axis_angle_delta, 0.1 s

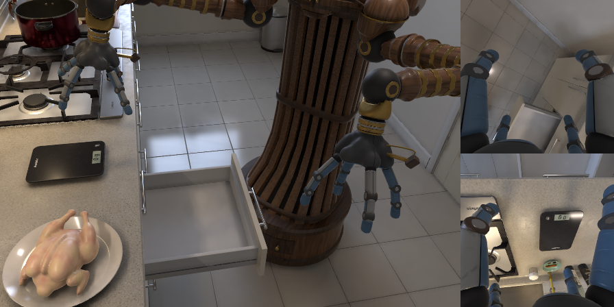R 809 -384 1069, 23 -10 -97, 97 0 23, 195, tips 0 -110 179, 146 0 158, 0 109 179, -146 0 158. L 763 434 1046, 41 11 -91, 75 52 40, 195, tips 0 110 179, 110 0 179, 0 -110 179, -110 0 179. Camera 1518 565 1760, -66 -41 -63, -55 83 3

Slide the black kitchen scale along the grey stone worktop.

right position: 1.8 0.9 -0.6; rotation: -0.22 -0.09 0.97 8.7; thumb: 0.0 0.0 0.0; index: 0.1 0.0 0.0; ring: -0.1 0.0 0.0
left position: 0.0 0.0 0.0; middle: 0.0 0.0 0.0
